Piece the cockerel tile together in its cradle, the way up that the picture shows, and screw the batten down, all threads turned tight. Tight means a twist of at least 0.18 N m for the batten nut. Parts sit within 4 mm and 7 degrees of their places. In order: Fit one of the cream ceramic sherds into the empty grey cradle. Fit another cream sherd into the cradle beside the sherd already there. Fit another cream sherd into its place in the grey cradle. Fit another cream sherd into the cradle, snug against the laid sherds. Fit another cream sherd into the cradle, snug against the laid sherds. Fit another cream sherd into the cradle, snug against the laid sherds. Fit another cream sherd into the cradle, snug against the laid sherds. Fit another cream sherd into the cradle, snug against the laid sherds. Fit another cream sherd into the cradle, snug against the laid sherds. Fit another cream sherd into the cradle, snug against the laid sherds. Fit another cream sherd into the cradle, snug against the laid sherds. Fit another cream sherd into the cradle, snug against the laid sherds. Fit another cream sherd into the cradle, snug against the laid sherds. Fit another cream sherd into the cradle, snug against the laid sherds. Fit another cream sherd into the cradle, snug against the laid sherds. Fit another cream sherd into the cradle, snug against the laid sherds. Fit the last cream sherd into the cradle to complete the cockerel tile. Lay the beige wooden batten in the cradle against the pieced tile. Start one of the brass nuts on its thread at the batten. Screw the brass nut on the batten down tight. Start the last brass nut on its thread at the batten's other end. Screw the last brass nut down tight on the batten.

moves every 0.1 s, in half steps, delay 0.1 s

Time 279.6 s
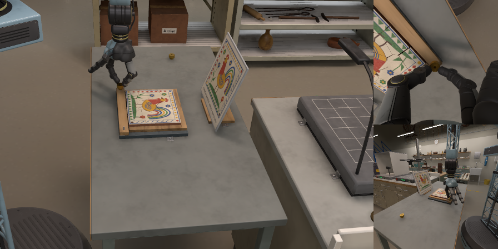C535 R453736650499600501430499572015t500478675i530625657m500516676r470626656e447552640

R501504497497616499500t500498504m500513504
R500504500499614498500m500511503
R498500501500612500500t500502501m500501500
R498500501500614500500t500505498m500494498
R499500503500614500500t500509496
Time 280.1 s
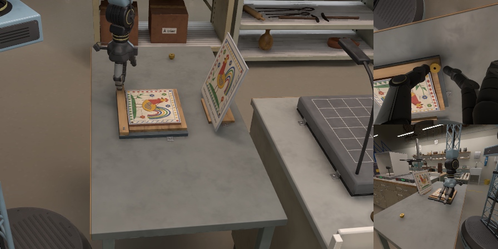C535 R454737650500600500531501595028t500474679i530625657m500526680r470626656e446552641

R498500504500614500500t500509494m500495499
R499500503500614500500t500509494
R502500503502614499500t500509493
R504500502502614499500m500498499
R503502501500614500500t500503499
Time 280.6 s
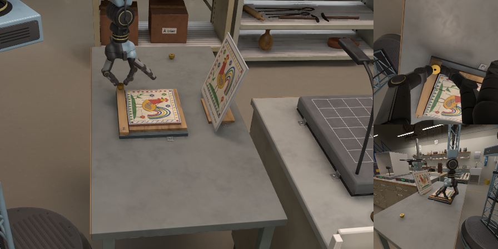C535 R453737650500600500599500517014t500484671i530625657m500521678r470626656e445552641

R502502499500614500500t500496504
R500500500500612500500t500492507
R500502500500612500500t500491507
R500504500498612501500t500489506
R499502498498612501500t500489505m500500501
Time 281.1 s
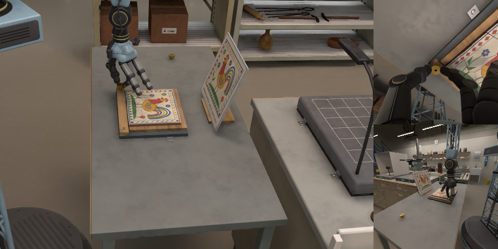C535 R454737650499600500561500420023t500475678i530625657m500521678r470626656e444552642

R498500501499612498500t500493502m500499501
R498500501499604498500t500502498m500497500
R499500503500564500500t500506496m500494498
R499500503500522500500t500507497m500491497
Rt500504498m500489496
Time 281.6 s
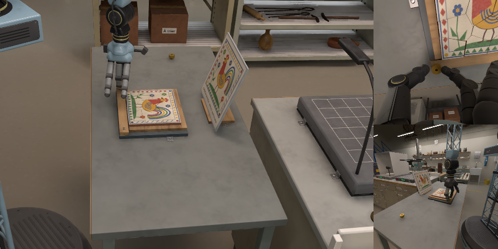C535 R454737650500600500491500400025t500475677i530625657m500523679r470626656e441553645

Rm500488496
R498500504t500500499i500501499m500499499r500499501
R498498504501494502500t500496499m500503499
R498498504501486502500t500493500m500507499
R499496503502446499500m500506499
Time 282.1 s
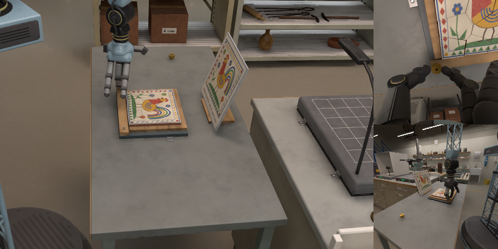C535 R453737650499600500496500400029t500473676i530624658m500526678r470625656e440552645

R502494499502406499500
R502496496500388500500m500501500
R501498497500386500500m500499501
R498500501500386500500
R499500498500388500500m500499500
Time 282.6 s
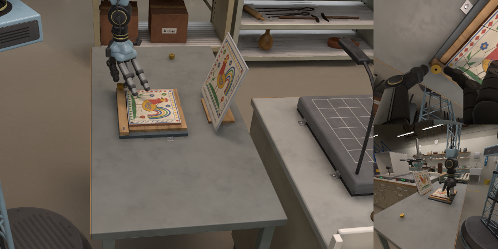C535 R454736650500600500582500443035t500470676i530624658m500529678r470625656e444551642

R499500498500388500500
R500500500500388500500
R502500499500388500500
R501500497501388502500
R499500498501388502500
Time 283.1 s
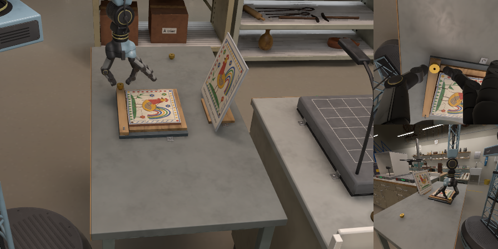C535 R454736650500600500589500546035t500470676i530624658m500528678r470625656e445551641

R500500500500388500500
R500500500500388500500
R500500500500388500500
R501500497500388500500
R499500498500388500500
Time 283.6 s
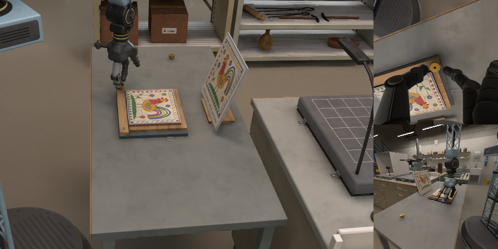C535 R454736650500600500501500600035t500470676i530624658m500528678r470625656e446552640

R500500500500388500500
R500498500500386500500
R500498500500386500500
R500500500500388500500
R499500498500388500500
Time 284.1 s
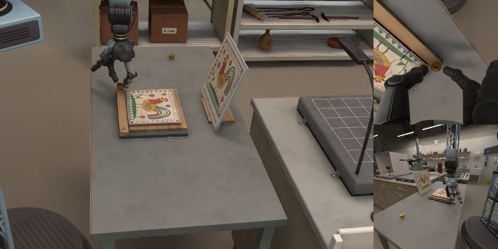C535 R453736650500600500412500547035t500470676i530624658m500528678r470625656e447551639

R501502497501388502500
R502504499501388502500
R502508499502396499500
R500506500502436499500
hold
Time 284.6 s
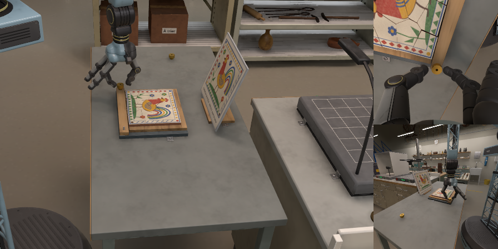C535 R453737650500600500410500457035t500470676i530624658m500528678r470625656e448553639

R502498499500500500500
hold
R499500503
hold
R500500500500500500500
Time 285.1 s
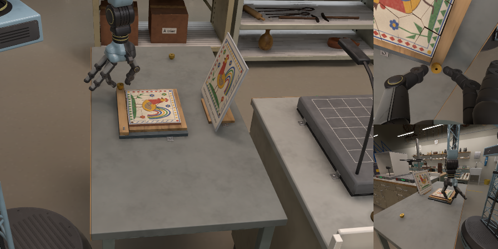C535 R453737650500600500410500457035t500470676i530624658m500528678r470625656e449553638

R502500499t500507500i500504496m500492500r500501499
R500500500
hold
Ri500503497m500493500
Rm500490499
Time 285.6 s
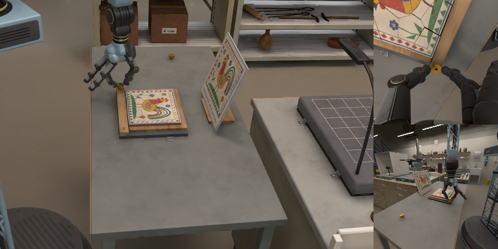C535 R453737649500600500410500457024t500476676i530625656m500523679r470626656e449553638

Rt500501500m500488498
Rt500502499m500487496
Rt500503499m500486495
Rt500504499m500488495
Rt500505499
Rt500506499
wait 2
R503500501500548500500
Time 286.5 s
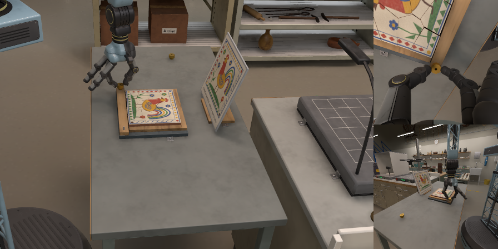C535 R453737649499600500410500457021t500478676i530625656m500522679r470626656e449553638

R503500501500596500500
R503500501500614500500
R503502501499616498500
R503504498497616499500
R502504499498616501500
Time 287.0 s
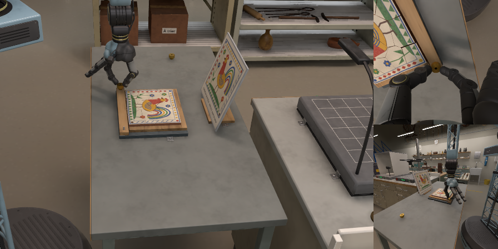C535 R453737650500600500415500552017t500479676i530625656m500519677r470626655e447552640

R502504499500616500500
R502502499500614500500
R500504500500614500500
R501504497500616500500
R499504498500616500500t500498500m500505502
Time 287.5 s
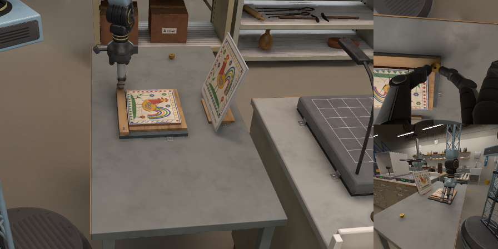C535 R454736650500600500507500600015t500478676i530625656m500516676r470626655e446552640

R497506499498614501500m500509504
R498506501498614501500t500497499m500512504
R498504501500614500500m500512503
R500502500500614500500m500501500
R500500500500614500500t500502499m500495498
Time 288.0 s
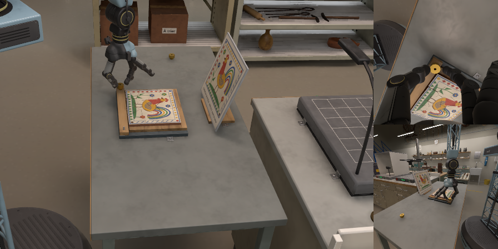C535 R453737650500600500592500540030t500475675i530626656m500528680r470626655e446553641

R500500500500612500500t500505500m500493498
R500500500500612500500t500506500m500495499
R502500499500612500500t500507501
R502500499500612500500t500507501m500497500
R502500499498612501500t500506500m500495498
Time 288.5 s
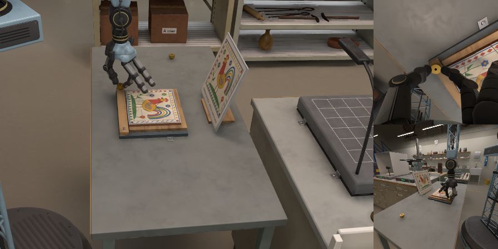C535 R453737650499600500578501438021t500478677i530626656m500523679r470626655e446552641

R503502498497612499500t500504499m500493498
R503504498499612498500t500502497m500492497
R502504499500606500500t500501496m500492497
R502502499500564500500t500500495
R500502500500520500500
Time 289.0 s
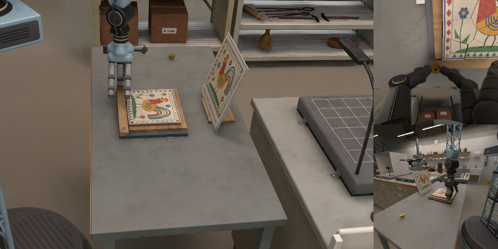C535 R454737649500600500496500400017t500478674i530626656m500519677r470626655e444552642

R497502502t500498502m500502501
Rt500497505m500503502
Rt500493503i500499500m500507501r500499501
R498500504500496500500t500491501i500499500m500509500
R498498501500488500500t500493500i500501499m500508500
